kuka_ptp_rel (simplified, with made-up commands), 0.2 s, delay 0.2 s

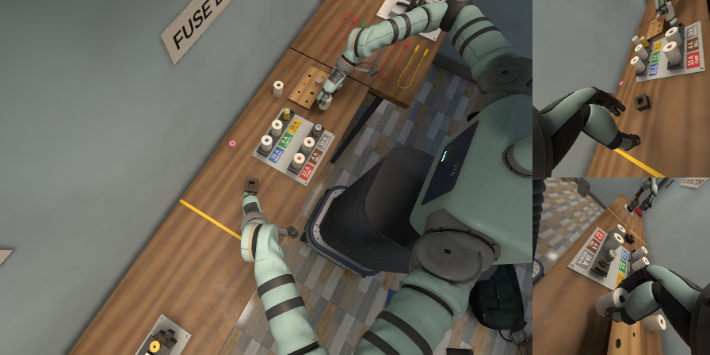R joints 53 69 -54 113 106 -59 -7, 444 -175 86, -1 0 -100, 33 94 0, 28, tips 13 18 104, 17 59 105, 4 59 105. L joints 67 97 -71 119 107 -42 8, 451 301 151, 0 0 -100, -76 65 0, 46, tips 13 -10 104, 18 -69 105, 4 -69 105. Torso joints 251. Base. Camera 370 397 860, 14 -27 -95, -86 -51 2

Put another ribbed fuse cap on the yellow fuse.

R: PTP_REL {A1 4.15, A2 -4.95, A3 -0.38, A4 -6.77, A5 7.10, A6 -6.84, A7 -6.73}
R: GRIP(13.0)
